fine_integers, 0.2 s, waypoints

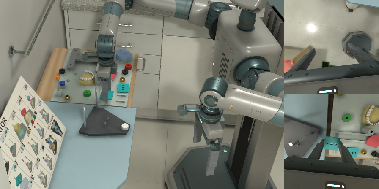R 588 -96 48, 1 0 -100, -32 -95 0, 55. L 355 487 254, 0 0 -100, 0 -100 0, 128. Base. Camera 758 1380 1319, -16 -74 -65, -98 19 3
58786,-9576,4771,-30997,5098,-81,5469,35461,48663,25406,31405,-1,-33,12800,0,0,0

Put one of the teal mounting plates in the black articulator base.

58807,573,7980,-30750,6167,17,4476,35437,48747,25362,31406,-1,-16,12800,16,-30,-1
